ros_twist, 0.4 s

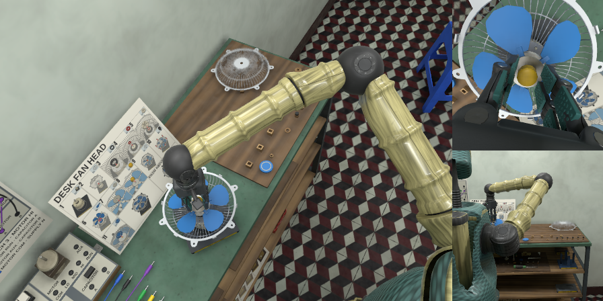R 706 86 174, 0 0 -100, 65 76 0, 37. Base. Camera 247 274 1201, 43 -30 -85, -71 -70 -11

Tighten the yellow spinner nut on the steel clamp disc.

twist: {linear: {x: -0.001, y: -0.001, z: -0.001}, angular: {x: 0.00, y: 0.00, z: 1.30}}
gripper: {position: 0.022}
cmd_vel: {linear: {x: 0.000, y: 0.000}, angular: {z: 0.000}}
